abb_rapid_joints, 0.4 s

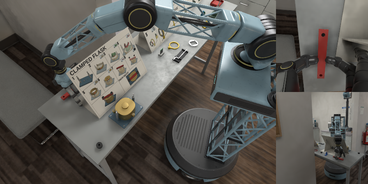R joints -20 72 0 54 2 57 -144, 878 304 16, -6 1 -100, -95 30 6, 17, tips 0 -22 156, 30 105 171, 0 19 159, -30 101 173. Torso joints 655. Base. Camera 303 749 924, 20 -53 -83, -93 -36 0
MoveAbsJ [-19.9,71.8,-0.2,54.3,2.5,56.7,-144.4], vmax, fine, tool0;
g_MoveTo 17.3;
Set_thumb [0.0,-21.9,156.3];
Set_index [30.3,105.1,170.6];
Set_middle [0.0,18.7,159.3];
Set_ring [-30.3,101.4,173.1];
Set_torso [655.0];
Set_base [0.0,0.0,0.0];

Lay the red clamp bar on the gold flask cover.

MoveAbsJ [-19.9,69.2,0.0,55.7,2.0,57.8,-144.0], vmax, fine, tool0;
g_MoveTo 2.6;
Set_thumb [0.0,-8.5,149.7];
Set_index [30.3,95.4,175.9];
Set_middle [0.0,-4.3,145.9];
Set_ring [-30.3,94.4,176.5];
